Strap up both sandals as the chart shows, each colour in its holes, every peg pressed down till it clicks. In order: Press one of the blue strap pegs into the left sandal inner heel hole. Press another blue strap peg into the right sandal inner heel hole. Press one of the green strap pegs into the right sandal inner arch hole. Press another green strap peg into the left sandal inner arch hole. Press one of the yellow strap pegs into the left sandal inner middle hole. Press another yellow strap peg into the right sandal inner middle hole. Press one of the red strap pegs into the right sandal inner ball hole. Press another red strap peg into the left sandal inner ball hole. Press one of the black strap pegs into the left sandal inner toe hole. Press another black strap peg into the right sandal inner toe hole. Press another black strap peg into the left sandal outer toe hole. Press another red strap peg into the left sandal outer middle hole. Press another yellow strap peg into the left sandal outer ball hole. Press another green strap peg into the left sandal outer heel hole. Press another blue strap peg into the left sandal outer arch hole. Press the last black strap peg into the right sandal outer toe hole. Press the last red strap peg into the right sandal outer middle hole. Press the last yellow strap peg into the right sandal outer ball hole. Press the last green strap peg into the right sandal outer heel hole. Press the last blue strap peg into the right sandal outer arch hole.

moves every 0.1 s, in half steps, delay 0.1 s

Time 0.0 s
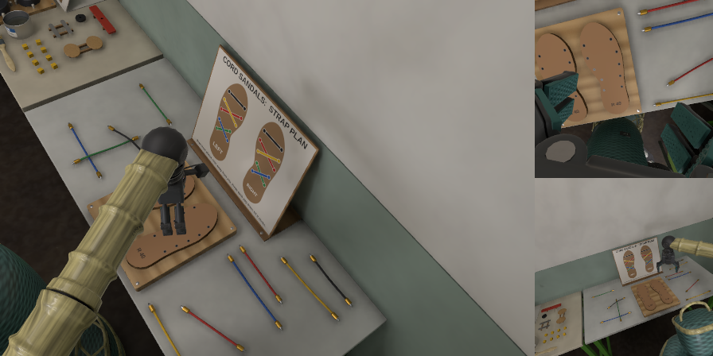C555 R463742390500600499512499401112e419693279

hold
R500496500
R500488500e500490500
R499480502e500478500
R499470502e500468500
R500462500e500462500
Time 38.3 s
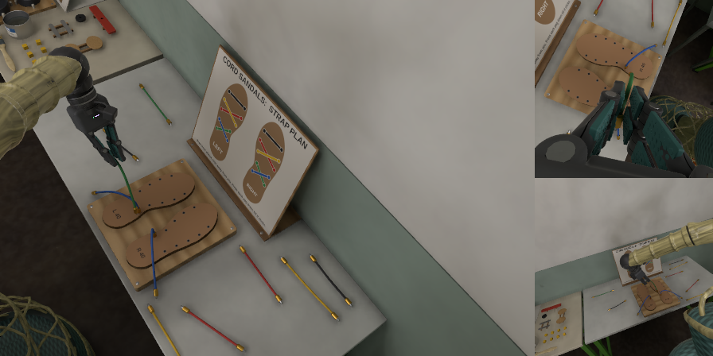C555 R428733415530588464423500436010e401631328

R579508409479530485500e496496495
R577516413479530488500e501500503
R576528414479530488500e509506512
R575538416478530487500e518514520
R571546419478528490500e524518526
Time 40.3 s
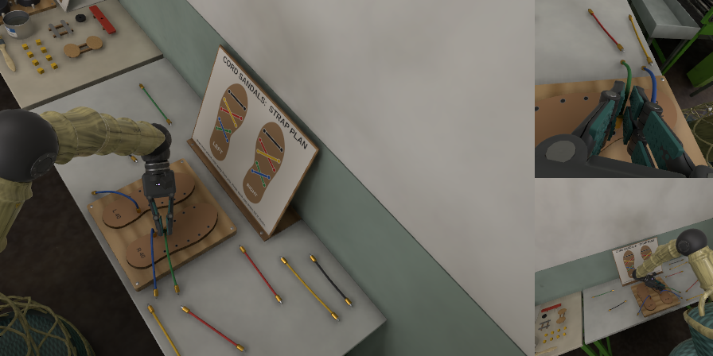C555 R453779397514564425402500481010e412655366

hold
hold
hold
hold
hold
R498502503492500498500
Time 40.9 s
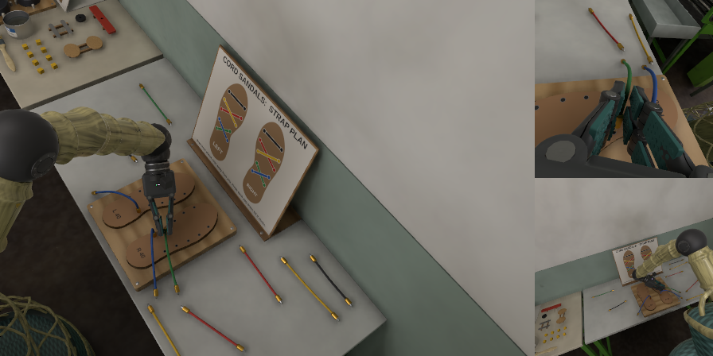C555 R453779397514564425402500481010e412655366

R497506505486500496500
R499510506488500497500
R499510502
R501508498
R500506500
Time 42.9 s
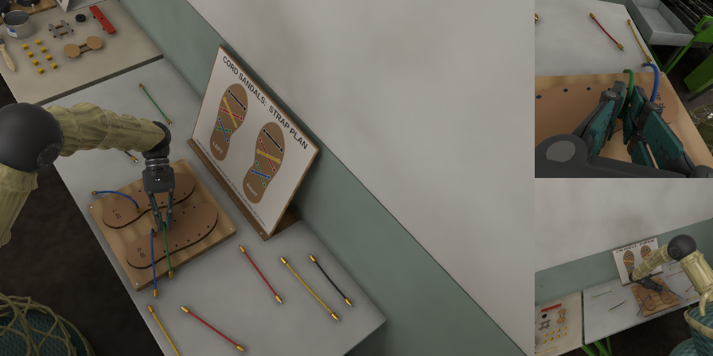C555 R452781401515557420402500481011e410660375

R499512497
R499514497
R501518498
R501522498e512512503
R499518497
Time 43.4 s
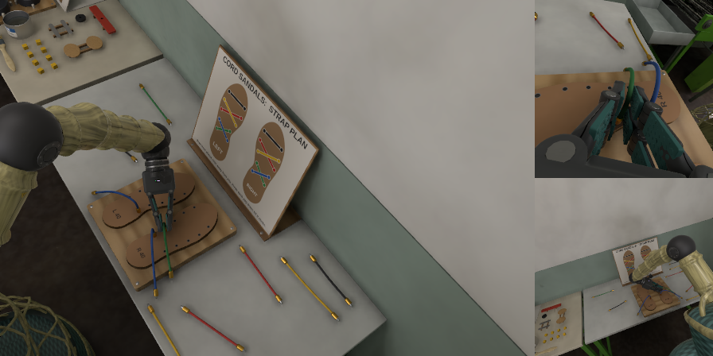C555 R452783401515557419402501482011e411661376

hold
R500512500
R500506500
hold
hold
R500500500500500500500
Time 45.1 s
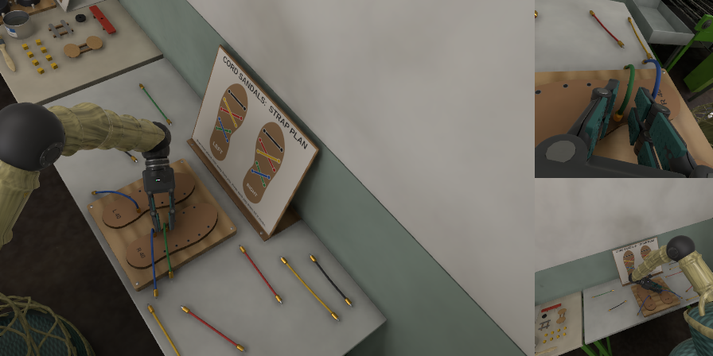C555 R452782404515558420402500482025e409661376

R490450552503492499500e479486500
R490442557508480502500e471474490
R491442555513464505500e469460475
R494444550519448507500e475448451
R499454546523438511500e488444433
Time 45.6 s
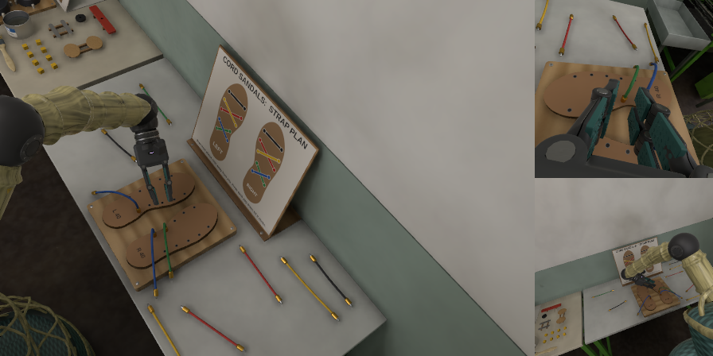C555 R450767418533566432410500457025e403652370

R501466547525432517500e506450422
R500478551523430520500e526466420
R501492558520430521500e546484425
R502502564518430525500e564502433
R502508568513428529500e580518438
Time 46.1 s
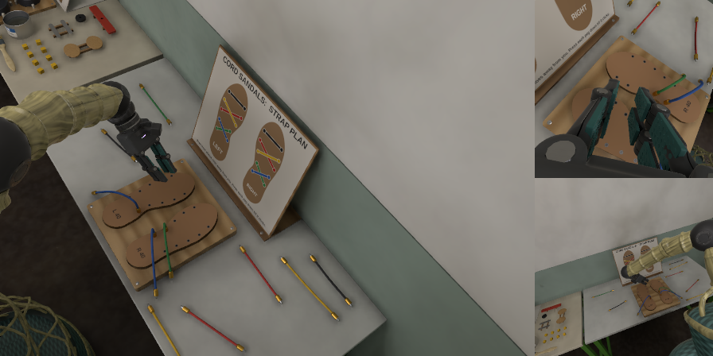C555 R450762434549584475455500411025e411645351

R501510570511428529500e591534444
R501512570506428529500e598550455
R500512572503428530500e600566468
R500514574499428530500e598582483
R498516575494428529500e589592503
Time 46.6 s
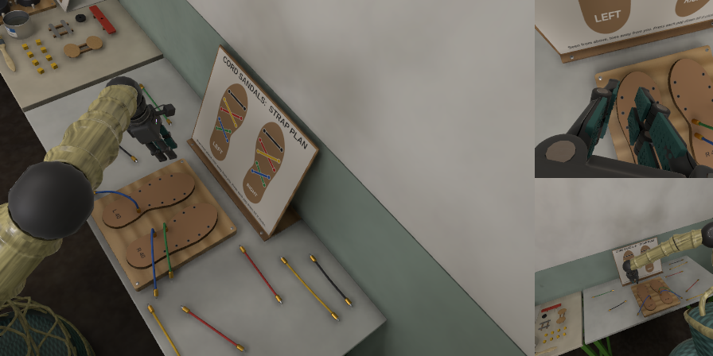C555 R449765453529595505521499402025e436660342

R495518576492428525500e572592524
R490522576492426518500e556590540
R486526575492426514500e540586551
R484528574492424509500e526582559
R482528575494424506500e515576562
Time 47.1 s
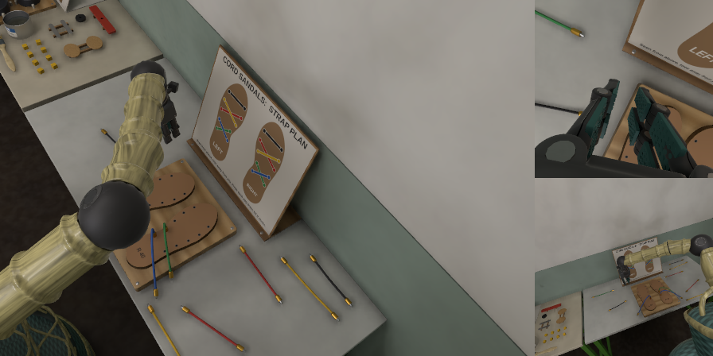C555 R447770474507599508579500439025e449683353

R479528571495424504500e504570565
R478526568495424501500e495566569
R478528568493424500500e486564571
R477528567494424499500e478560573
R476528565494426499500e472558572
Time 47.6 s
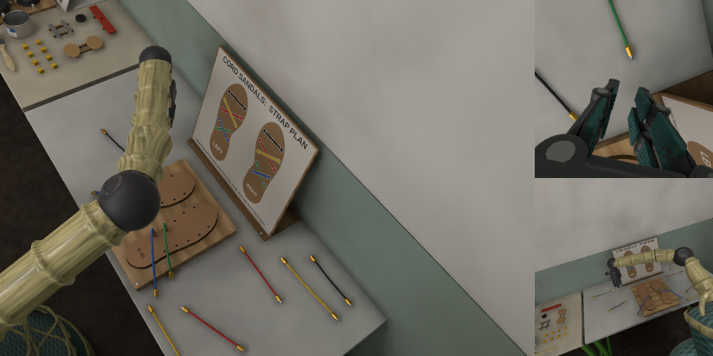C555 R441777494499600504600500507025e446701373

R480532562494432499500e466556570
R483536557497440498500e464548565
R486540552499454497500e469546554
R491534543499468497500
R498526531501480498500
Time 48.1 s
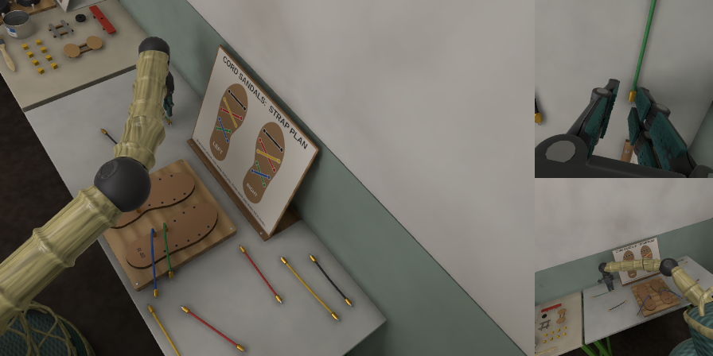C555 R437786509499600499584501554025e437715390

R502518520501490498500
R504508509
hold
hold
hold
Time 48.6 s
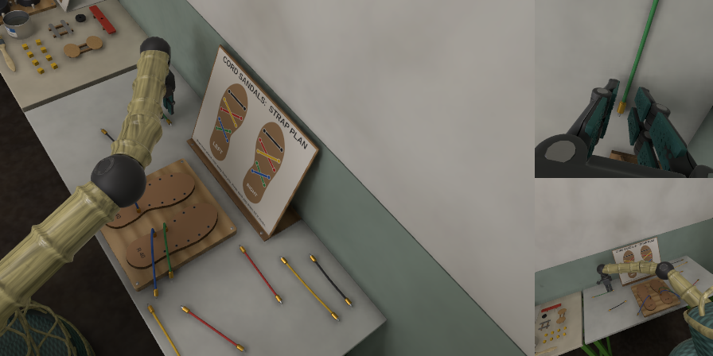C555 R437789512500600499581500558025e435717392

R501514503
R501528505503500499500
R500534504
R502528501
R500520500
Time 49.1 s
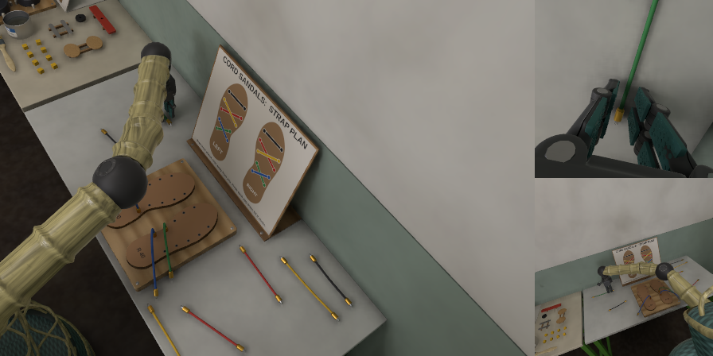C555 R438795512500600500581500558025e436720393

R499512502500500500475
R499506502
R500502500
hold
R498498499
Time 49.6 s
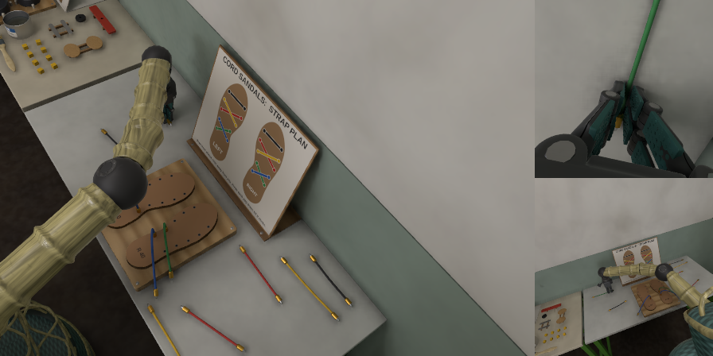C555 R438797512500600500581500558010e435721393

R498488499500498500500e504500493
R498472496502496501500
R494446494503494502500
R492418493504494505500
R485392489508492507500e513454473
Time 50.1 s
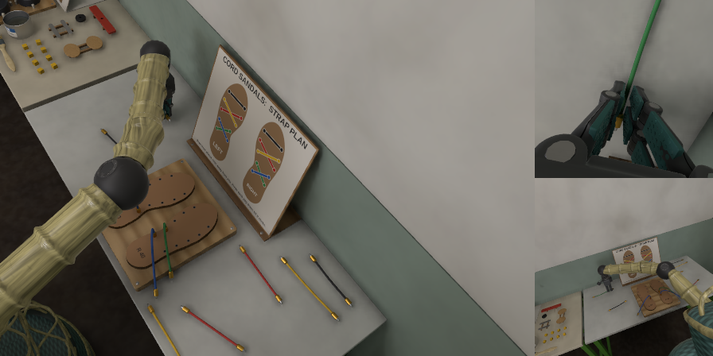C555 R436785511498600503579500561010e437715390

R481380484509490508500e518448462
R479380472512488512500e526446448
R473388459514486515500e538452434
R475410439518484520500e559470414
R481434422521484524500e574484390
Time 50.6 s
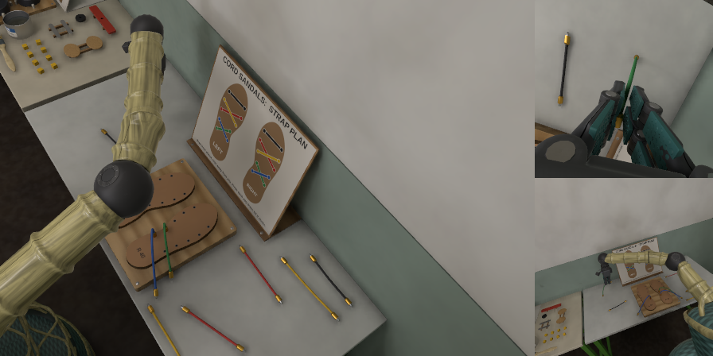C555 R430756502487598515571499570010e446702374

R485458403523484528500e576484373
R485474391524484530500
R478486383523484532500
R473494375523484532500e579562354
R474498378522484534500e570580358
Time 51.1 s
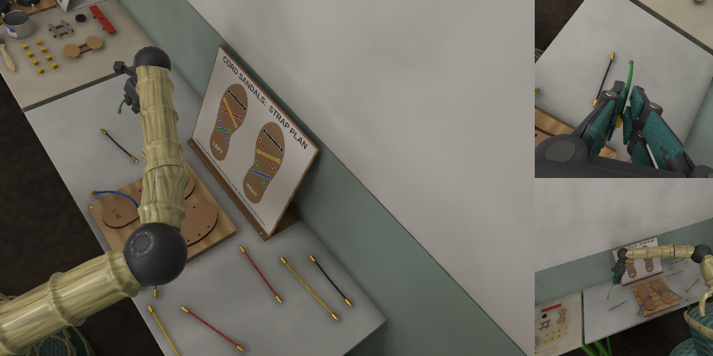C555 R424749472460586532561498579010e467706336

R476500382521484535500e557590367
R484510393517486533500e544592382
R492522403516488528500e532590394
R502538413511490520500e521580408
R512554421505492515500e513566419
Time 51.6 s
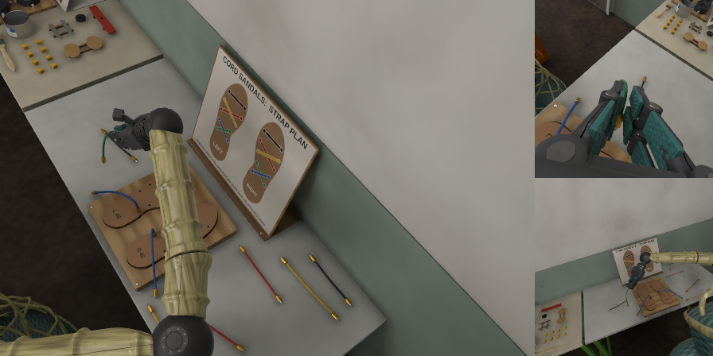C555 R420752444437567540552499585010e478728304

R521566433502494508500e507558428
R529574443e504554438
R535574451
R537570457498498499500
R534562466
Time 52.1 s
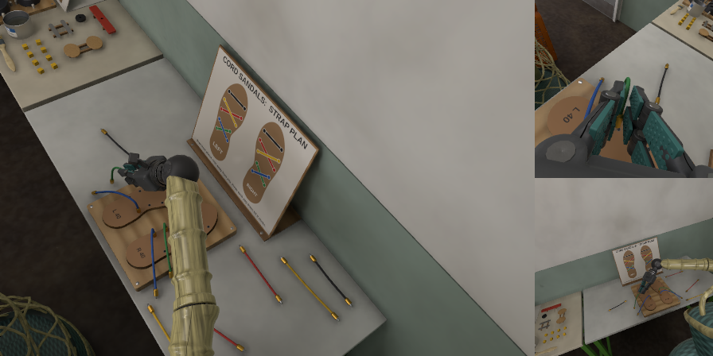C555 R428771429433564539550499587010e478741287

R527552474
R516534484
R510520492
hold
R500502500
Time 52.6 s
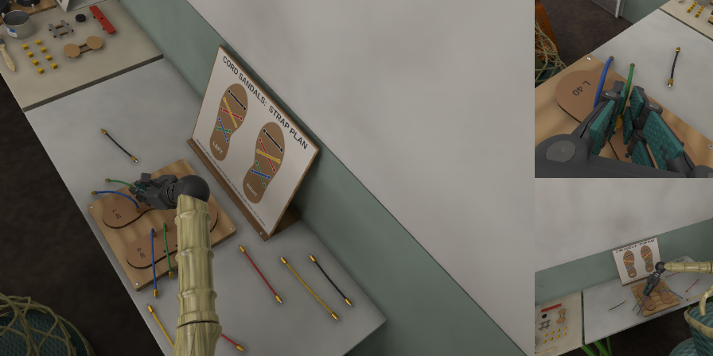C555 R433779425433564538549500587010e478744283

Re500506500
hold
hold
hold
hold
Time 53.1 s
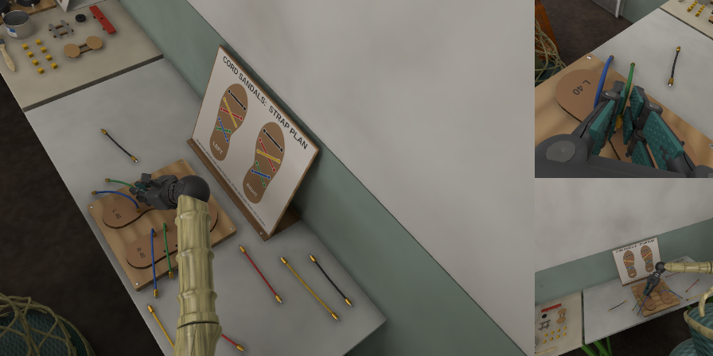C555 R433779425433564538549500587010e478745283

hold
R497500501
hold
hold
R499500502
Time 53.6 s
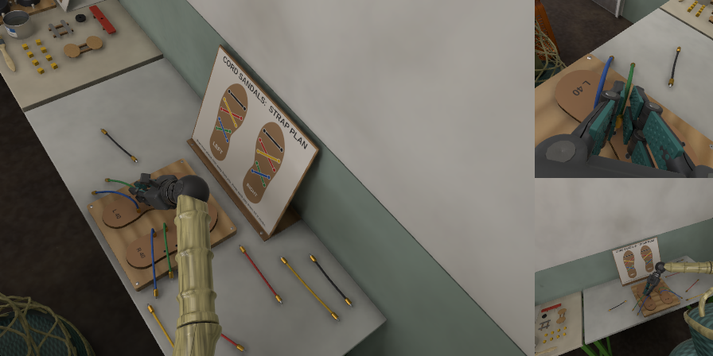C555 R432779425433564538549500587010e478745283

hold
R502502501502500504500
R505506499506500513500
R509510496507500516500
R505512499506500510500
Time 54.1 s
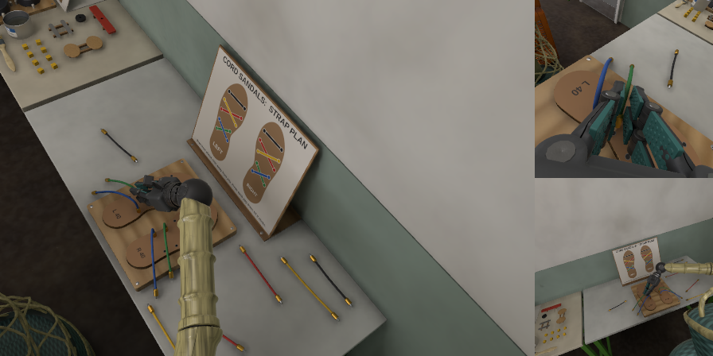C555 R434780424429558540549500587010e478749281

R500510500
R497508501
R500506500
R503504499
R505504499
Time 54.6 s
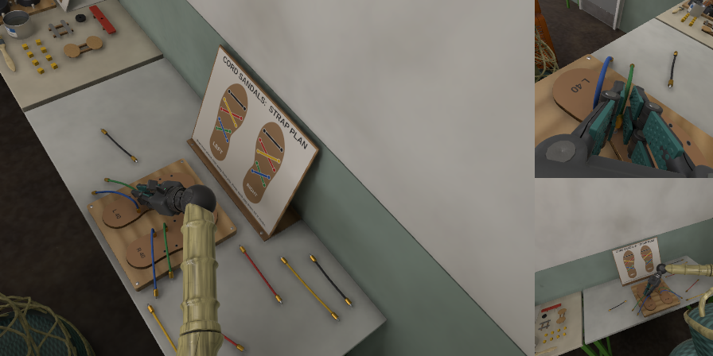C555 R434782424428556541549500587010e478751281

R509504496
R512504495
R514502492
R517502491
R516502493
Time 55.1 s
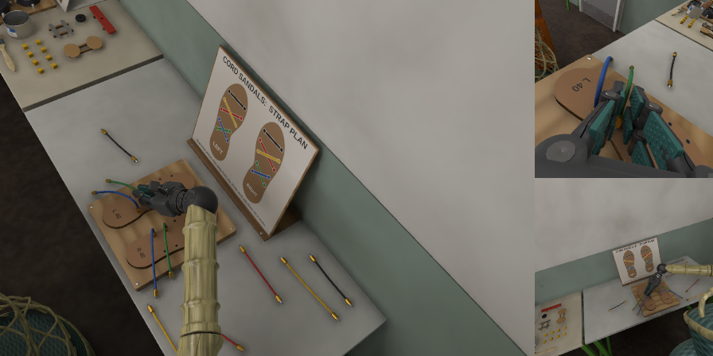C555 R435782424427555541549500587011e478751280

R513502494
R510504494
R509504496
hold
hold
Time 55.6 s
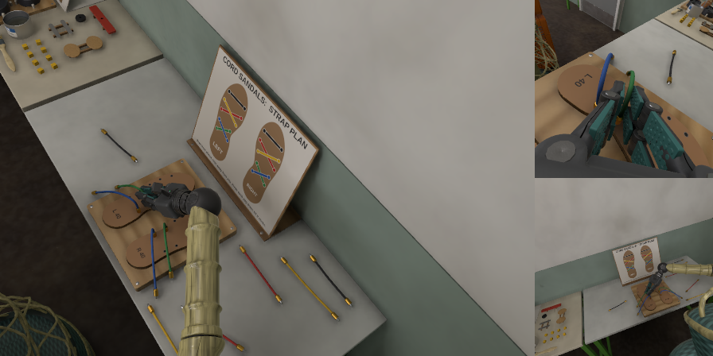C555 R437782423428555541549500587011e478751279

hold
hold
R499504502
R495504504500500500500
hold
hold
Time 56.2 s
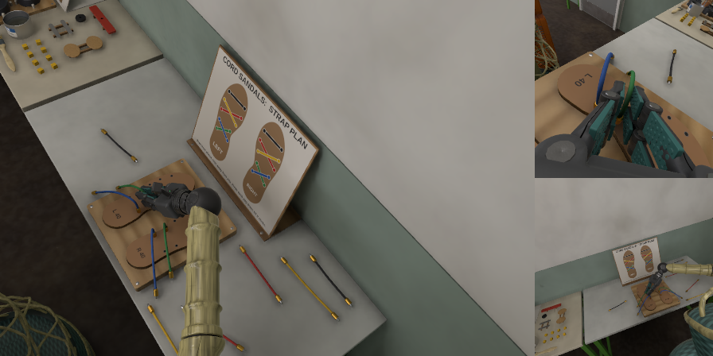C555 R437782423428556541549500587011e478751279

hold
R495502504
hold
R495504504
hold
hold
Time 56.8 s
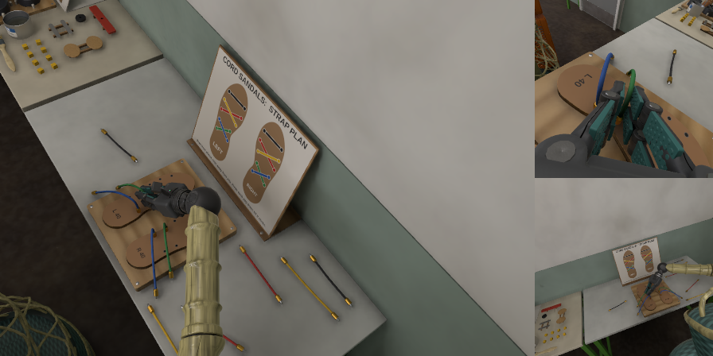C555 R436782423428556541549500587011e478751279

hold
R498506503
R499510502
R499514502
R499516502e499514497
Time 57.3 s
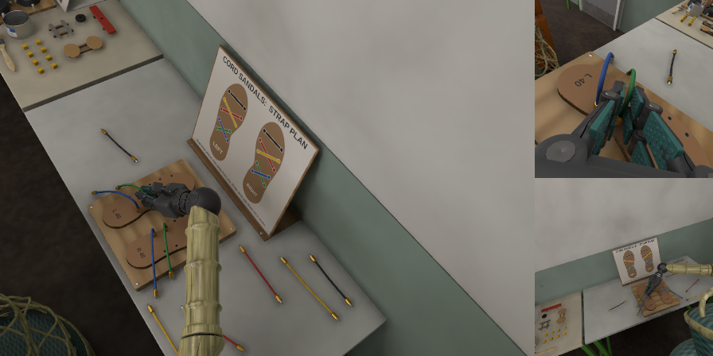C555 R436782423427555541549500587011e478751279

R499520502e499518502
R499524502e500512504
R499520502
hold
R501514503
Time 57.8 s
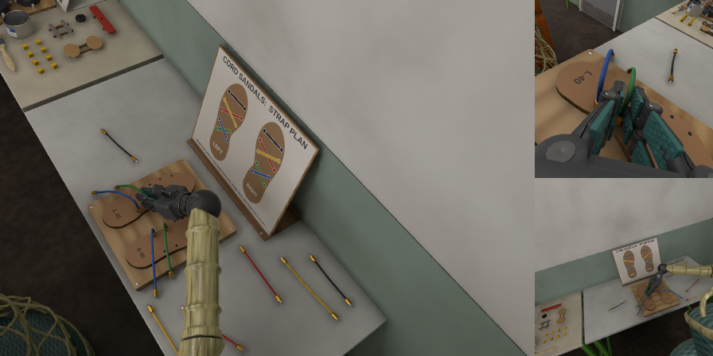C555 R436784423427555541549500587011e477753279

R501510503
hold
hold
R502500501500500500500
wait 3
R500500500500500500500
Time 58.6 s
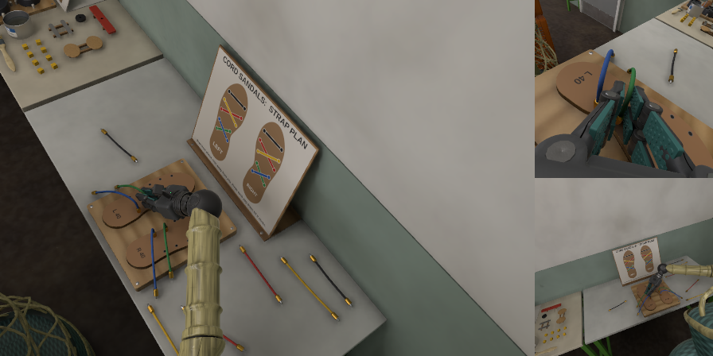C555 R437784423427555541549500587011e478753279

hold
hold
hold
R500500500500500500514
hold
hold
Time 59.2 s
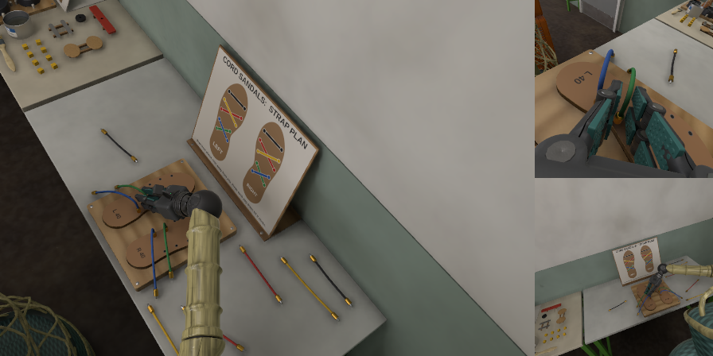C555 R437784423427554541549500587025e477753279

hold
R500498500
R506494497499500497500
R517488491
R533468482499500497500
R547448474498500496500
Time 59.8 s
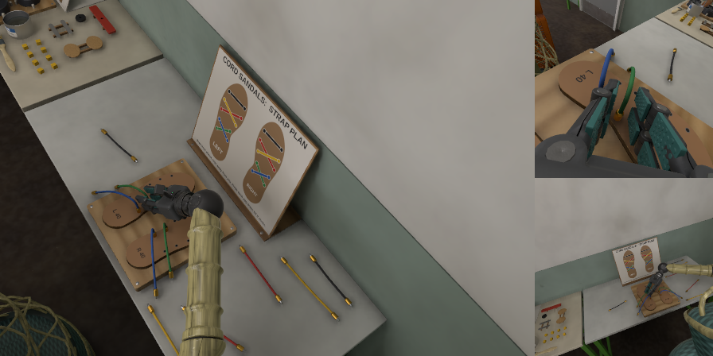C555 R439782421427555541549500587025e477751277

R559432467494502490500e496458479
R564428461490504482500e494448478
R574436457485508475500e493436477
R580452454480510470500e492436479
R589478448478510466500
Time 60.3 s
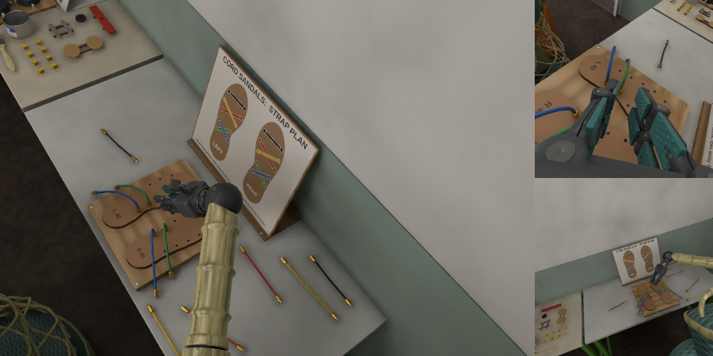C555 R458765411439569538553500585025e475736270

R598500444475510464500
R603512442474510466500e492464486
R606518442477510468500
R607522440479510472500
R608522438481510477500e494486487
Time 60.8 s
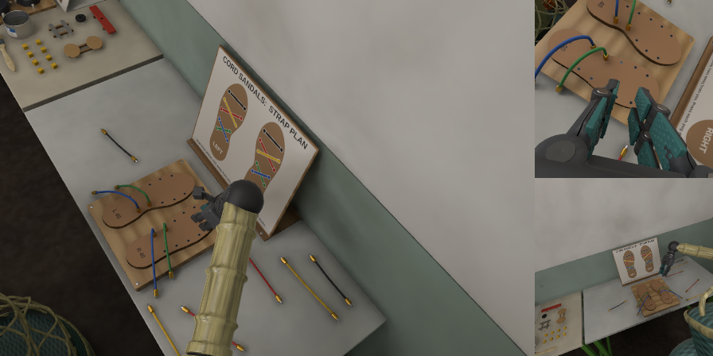C555 R485766396466590527561500579025e473727265

R607524440483510481500e495496488
R607526440485510482500e497500489
R609526436484510484500e498500492
R609526436486510485500e499500497
R610526439486510485500
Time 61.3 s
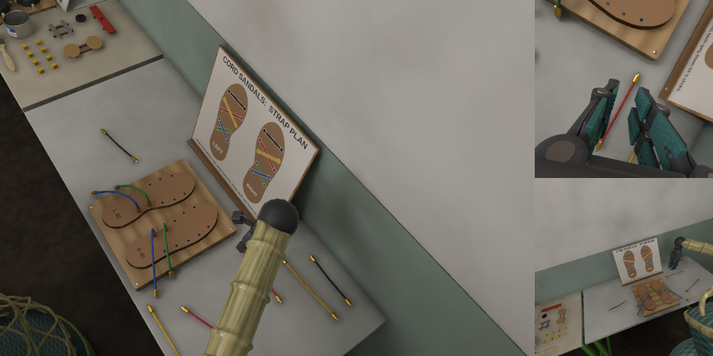C555 R515772379482597516568501573025e472727262

R610526439486510485500
R610526439486512485500e502502508
R607526440486510485500e505506515
R601532443486508487500e507506520
R590536449488508488500e508512521
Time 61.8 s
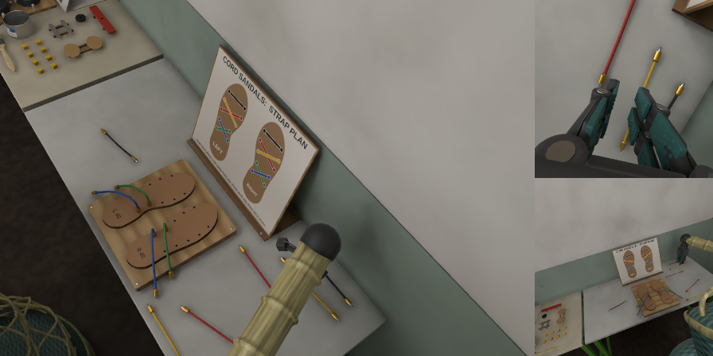C555 R544779362495600505575501567025e473727266

R573538459492506490500
R556538468494504494500
R535530479
R519520491
R506510497
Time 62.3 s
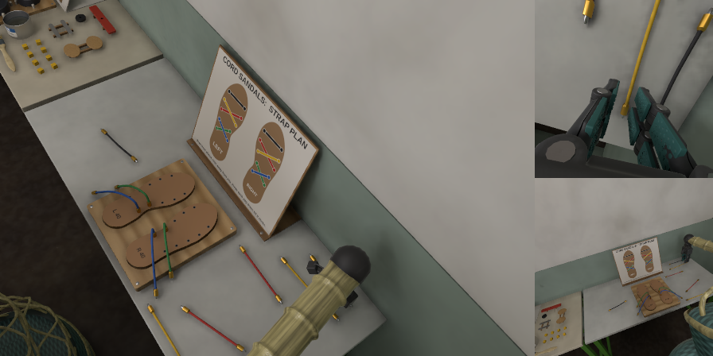C555 R560788353499600500577501564025e474730269

hold
hold
R499502502
R500514507499498497500
R503526511499496497500
